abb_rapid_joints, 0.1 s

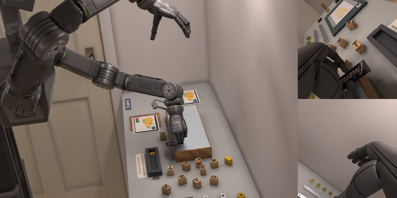R joints 154 34 -127 88 114 -71 44, 533 -178 600, 0 0 -100, 100 0 0, 81, tips 13 -10 103, 18 89 104, 3 90 105, -11 90 102, -24 88 86. L joints 45 20 -53 66 78 -69 -65, 536 54 69, 0 0 -100, 2 100 0, 10, tips 14 -23 91, 15 -53 92, 6 -38 54, -9 -35 49, -18 -34 44. Torso joints 840. Base. Camera 424 -1541 1114, 2 89 -46, 99 -8 -11
T_ROB_R: MoveAbsJ [153.5,34.0,-126.6,88.5,113.5,-71.2,43.5], vmax, fine, tool0;
T_ROB_R: g_MoveTo 80.6;
T_ROB_R: Set_thumb [12.5,-10.4,103.3];
T_ROB_R: Set_index [17.8,89.0,104.3];
T_ROB_R: Set_middle [3.3,89.6,105.3];
T_ROB_R: Set_ring [-10.6,89.9,102.2];
T_ROB_R: Set_little [-23.6,87.8,85.8];
T_ROB_L: MoveAbsJ [45.2,19.6,-52.7,65.6,77.9,-68.8,-65.2], vmax, fine, tool0;
T_ROB_L: g_MoveTo 9.6;
T_ROB_L: Set_thumb [14.3,-23.3,90.8];
T_ROB_L: Set_index [14.7,-53.4,91.8];
T_ROB_L: Set_middle [5.6,-37.5,53.7];
T_ROB_L: Set_ring [-8.8,-34.9,49.0];
T_ROB_L: Set_little [-18.1,-34.3,43.9];
Set_torso [839.9];
Set_base [0.0,0.0,0.0];

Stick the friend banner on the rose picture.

T_ROB_R: MoveAbsJ [153.5,34.0,-126.6,88.6,113.5,-71.1,43.6], vmax, fine, tool0;
T_ROB_L: MoveAbsJ [46.5,21.8,-54.2,66.4,82.2,-71.8,-70.7], vmax, fine, tool0;
T_ROB_L: g_MoveTo 0.0;
T_ROB_L: Set_thumb [14.3,-26.4,89.2];
T_ROB_L: Set_index [15.5,-48.5,89.9];
T_ROB_L: Set_middle [5.6,-37.5,53.6];
T_ROB_L: Set_ring [-8.4,-34.5,49.5];
T_ROB_L: Set_little [-17.8,-34.3,43.7];
